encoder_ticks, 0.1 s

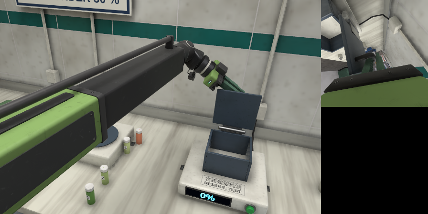R joints 53 375 -55 -76 97, 458 -890 284, -49 -67 -55, 68 -69 24, 12. Torso joints 726. Camera -127 -260 651, 78 -41 -47, -45 -89 3
2655,375,1420,1186,3152,12,726

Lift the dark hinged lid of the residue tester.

2653,373,1422,1189,3149,25,726
